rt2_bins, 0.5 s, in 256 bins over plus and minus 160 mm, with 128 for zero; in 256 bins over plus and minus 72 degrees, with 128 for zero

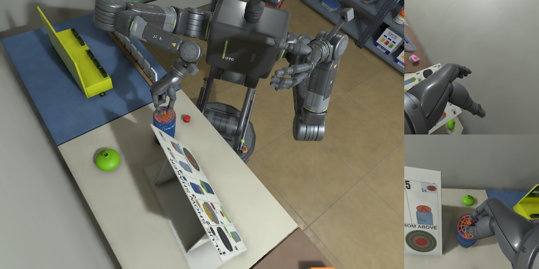R 459 -209 954, 42 21 -88, 46 -89 1, 1, tips 16 34 124, 16 56 125, 6 45 63, -10 43 56, -22 41 51. L 466 65 1297, 28 -96 9, -96 -28 -2, 96, tips 15 12 123, 21 -106 124, 4 -106 125, -13 -107 122, -28 -104 102. Base. Camera 1007 -27 1723, -54 -4 -84, -24 96 11

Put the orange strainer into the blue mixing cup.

0 126 126 125 131 124 128 255 128 126 128 128 130 129 128 128 128 128 128 128 128 128 128 128 128 128 128 128 128 0 128 128 128 128 128 128 128 128 128 128 128 128 128 128 128 128 128 128
